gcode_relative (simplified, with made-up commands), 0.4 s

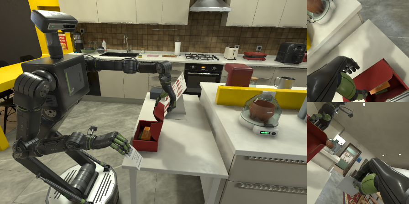R 447 -271 904, 81 0 -58, 58 0 81, 0, tips 15 39 123, 21 51 125, 4 52 124, -12 53 122, -27 50 109. L 587 9 975, -45 0 -89, -89 -1 45, 63, tips 15 -8 124, 21 -86 125, 4 -86 125, -13 -86 122, -27 -89 109. Base. Camera 606 -810 1394, -8 90 -43, 99 10 2

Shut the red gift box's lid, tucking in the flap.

T1 G91 G1 X-0.1 Y-0.8 Z-0.2
T2 G91 G1 X-6.2 Y-0.8 Z-13.2 A-0.1 B7.9 C0.0 S54.1
T2 M100 (thumb) -0.2 -3.6 0.0
T2 M100 (index) 0.1 3.3 0.0
T2 M100 (middle) 0.0 3.0 0.0
T2 M100 (ring) 0.0 5.0 0.0
T2 M100 (little) 0.0 4.2 -0.5
